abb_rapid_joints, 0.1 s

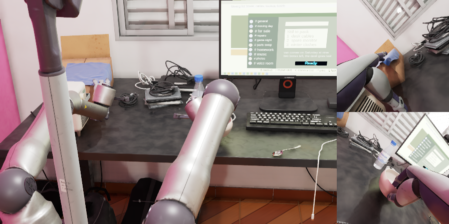R joints -6 58 88 -144 26 133, 746 -79 826, 32 1 -95, 95 2 32, 0, tips 17 42 136, 23 58 137, 6 56 137, -13 62 133. L joints 11 72 50 -122 34 111, 846 408 829, 38 32 -87, -75 -44 -49, 106, tips 17 12 136, 34 -160 104, 6 -160 120, -22 -160 106. Camera -775 -554 1675, 83 35 -43, 36 -93 -5
T_ROB_R: MoveAbsJ [-6.1,58.0,87.6,-143.8,26.1,132.7], vmax, fine, tool0;
T_ROB_R: g_MoveTo 0.0;
T_ROB_R: Set_thumb [17.0,42.3,136.4];
T_ROB_R: Set_index [23.0,58.3,137.3];
T_ROB_R: Set_middle [5.5,56.3,137.4];
T_ROB_R: Set_ring [-12.8,62.1,133.1];
T_ROB_L: MoveAbsJ [10.8,71.6,50.2,-121.7,33.6,111.2], vmax, fine, tool0;
T_ROB_L: g_MoveTo 105.6;
T_ROB_L: Set_thumb [16.6,12.5,135.6];
T_ROB_L: Set_index [33.7,-160.2,103.8];
T_ROB_L: Set_middle [5.5,-160.4,120.0];
T_ROB_L: Set_ring [-22.3,-160.5,105.8];

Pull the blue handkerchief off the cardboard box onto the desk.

T_ROB_R: MoveAbsJ [-5.4,59.5,87.5,-146.1,27.6,134.6], vmax, fine, tool0;
T_ROB_R: Set_thumb [20.1,71.2,123.1];
T_ROB_R: Set_index [22.1,41.4,129.4];
T_ROB_R: Set_middle [5.5,47.6,132.4];
T_ROB_R: Set_ring [-12.9,59.2,131.5];
T_ROB_L: MoveAbsJ [10.4,70.8,51.9,-121.7,34.1,111.6], vmax, fine, tool0;
T_ROB_L: Set_thumb [16.5,12.1,135.8];
T_ROB_L: Set_index [33.5,-160.0,103.4];
T_ROB_L: Set_middle [5.5,-155.3,124.6];
T_ROB_L: Set_ring [-22.2,-160.5,105.9];
